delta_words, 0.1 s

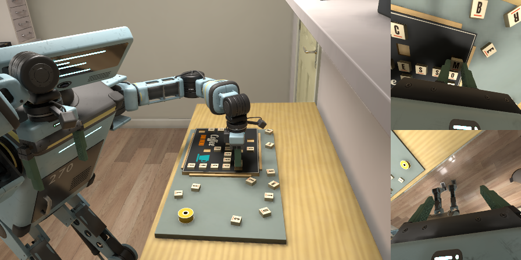R -306 370 618, 0 100 0, -47 0 -88, 110. L 104 643 1056, 1 100 -2, -14 -2 -99, 26. Base. Camera 1505, -3 44 90, 100 7 0

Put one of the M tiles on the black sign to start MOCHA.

R right 0 L down 4 close 26 B500500500
